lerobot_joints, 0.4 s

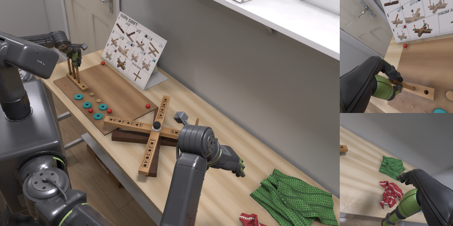R joints 85 66 -50 113 -104 97 -140, 458 -314 366, 0 0 -100, 100 0 0, 96, tips 15 -12 123, 21 106 124, 4 106 125, -13 107 122, -28 104 102. L joints 102 113 -107 103 54 -62 56, 296 661 145, -1 0 -100, -57 -82 0, 3, tips 15 -36 124, 23 -53 125, 6 -55 125, -10 -42 56, -22 -42 51. Torso joints 435. Base. Camera 74 -659 1023, 39 63 -67, 89 -45 9
{"right_j1.pos": 85.5, "right_j2.pos": 65.9, "right_j3.pos": -49.9, "right_j4.pos": 112.5, "right_j5.pos": -104.1, "right_j6.pos": 97.1, "right_j7.pos": -139.9, "right_grip.pos": 100, "right_thumb_x.pos": 15.0, "right_thumb_y.pos": -12.0, "right_thumb_z.pos": 123.1, "right_index_x.pos": 21.1, "right_index_y.pos": 105.7, "right_index_z.pos": 124.2, "right_middle_x.pos": 4.0, "right_middle_y.pos": 106.3, "right_middle_z.pos": 125.3, "right_ring_x.pos": -12.5, "right_ring_y.pos": 106.7, "right_ring_z.pos": 121.6, "right_little_x.pos": -28.1, "right_little_y.pos": 104.4, "right_little_z.pos": 102.2, "left_j1.pos": 101.6, "left_j2.pos": 112.5, "left_j3.pos": -106.7, "left_j4.pos": 103.4, "left_j5.pos": 53.9, "left_j6.pos": -62.1, "left_j7.pos": 56.1, "left_grip.pos": 3, "left_thumb_x.pos": 15.1, "left_thumb_y.pos": -36.4, "left_thumb_z.pos": 123.6, "left_index_x.pos": 23.4, "left_index_y.pos": -52.5, "left_index_z.pos": 125.2, "left_middle_x.pos": 5.8, "left_middle_y.pos": -55.4, "left_middle_z.pos": 125.0, "left_ring_x.pos": -10.0, "left_ring_y.pos": -42.2, "left_ring_z.pos": 56.2, "left_little_x.pos": -22.0, "left_little_y.pos": -41.7, "left_little_z.pos": 50.8, "t1.pos": 435.5, "forward.pos": 0.0, "left.pos": 0.0, "turn_left.pos": 0.0}

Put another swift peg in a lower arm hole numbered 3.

{"right_j1.pos": 85.5, "right_j2.pos": 65.9, "right_j3.pos": -49.9, "right_j4.pos": 112.5, "right_j5.pos": -104.1, "right_j6.pos": 97.1, "right_j7.pos": -140.0, "right_grip.pos": 100, "right_thumb_x.pos": 14.9, "right_thumb_y.pos": -12.0, "right_thumb_z.pos": 123.1, "right_index_x.pos": 21.1, "right_index_y.pos": 105.6, "right_index_z.pos": 124.3, "right_middle_x.pos": 3.9, "right_middle_y.pos": 106.3, "right_middle_z.pos": 125.3, "right_ring_x.pos": -12.6, "right_ring_y.pos": 106.7, "right_ring_z.pos": 121.6, "right_little_x.pos": -28.2, "right_little_y.pos": 104.3, "right_little_z.pos": 102.2, "left_j1.pos": 102.5, "left_j2.pos": 107.2, "left_j3.pos": -98.3, "left_j4.pos": 109.0, "left_j5.pos": 58.0, "left_j6.pos": -72.0, "left_j7.pos": 54.6, "left_grip.pos": 0, "left_thumb_x.pos": 15.9, "left_thumb_y.pos": -46.8, "left_thumb_z.pos": 120.0, "left_index_x.pos": 22.5, "left_index_y.pos": -47.7, "left_index_z.pos": 123.5, "left_middle_x.pos": 5.6, "left_middle_y.pos": -49.6, "left_middle_z.pos": 122.2, "left_ring_x.pos": -10.5, "left_ring_y.pos": -41.7, "left_ring_z.pos": 56.8, "left_little_x.pos": -21.4, "left_little_y.pos": -41.9, "left_little_z.pos": 51.4, "t1.pos": 435.2, "forward.pos": 0.0, "left.pos": -0.1, "turn_left.pos": 0.0}
